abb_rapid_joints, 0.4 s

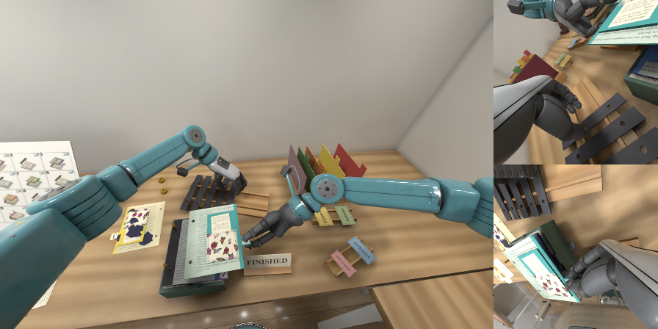R joints 72 52 -90 117 111 -45 113, 338 -35 125, -34 94 -3, 6 -1 -100, 0, tips 15 40 124, 22 52 125, 4 51 125. L joints 77 7 -74 48 103 -73 -76, 541 -2 63, -1 -3 -100, 29 96 -3, 34, tips 15 -22 125, 21 -71 126, 4 -72 125. Torso joints 291. Base. Head -7 44. Camera 156 -10 551, 72 -9 -69, -13 -99 0
T_ROB_R: MoveAbsJ [71.9,52.4,-90.4,117.3,111.4,-45.1,112.7], vmax, fine, tool0;
T_ROB_R: g_MoveTo 0.0;
T_ROB_R: Set_thumb [15.2,39.6,123.9];
T_ROB_R: Set_index [21.5,51.6,125.3];
T_ROB_R: Set_middle [3.8,51.3,124.8];
T_ROB_L: MoveAbsJ [76.8,7.2,-73.7,48.0,102.8,-73.1,-75.6], vmax, fine, tool0;
T_ROB_L: g_MoveTo 34.0;
T_ROB_L: Set_thumb [14.6,-22.2,124.9];
T_ROB_L: Set_index [20.7,-70.9,125.8];
T_ROB_L: Set_middle [3.7,-71.6,125.3];
Set_torso [291.5];
Set_base [0.0,0.0,0.0];
Set_head [-7.2,43.7];

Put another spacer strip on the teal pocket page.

T_ROB_R: MoveAbsJ [72.0,47.3,-91.9,117.1,107.8,-40.4,119.0], vmax, fine, tool0;
T_ROB_R: Set_thumb [15.2,51.6,118.9];
T_ROB_R: Set_index [20.1,43.4,122.2];
T_ROB_R: Set_middle [4.1,47.9,123.1];
T_ROB_L: MoveAbsJ [76.8,7.2,-73.7,47.9,102.8,-73.1,-75.7], vmax, fine, tool0;
T_ROB_L: g_MoveTo 34.8;
T_ROB_L: Set_thumb [14.8,-22.1,124.9];
T_ROB_L: Set_index [20.7,-70.8,125.8];
T_ROB_L: Set_middle [3.7,-71.7,125.2];
Set_base [0.1,0.0,0.0];
